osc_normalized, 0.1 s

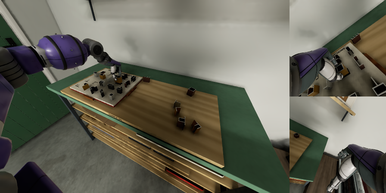R 369 -340 365, 0 0 -100, 97 -26 0, 96, tips 15 -12 123, 21 106 124, 4 106 125, -13 107 122. L 604 452 78, -1 0 -100, -100 0 1, 9, tips 15 -29 125, 15 -63 125, 7 -44 67, -10 -41 59. Base. Head 27 40. Camera 184 39 390, 68 35 -64, 45 -89 0

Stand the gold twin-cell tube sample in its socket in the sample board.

[0.000, 0.000, 0.000, 0.000, 0.000, 0.000, -1.00, 0.000, 0.000, 0.000, 0.000, 0.000, 0.000, 0.000, 0.000, 0.000, 0.000, 0.000, 0.000, 0.000, 0.003, -0.016, 0.000, 0.000, 0.000, 1.00, 0.000, 0.000, 0.000, 0.000, 0.000, 0.000, 0.000, 0.000, 0.000, 0.000, 0.000, 0.000, 0.000, 0.000, 0.000, 0.000, 0.000]
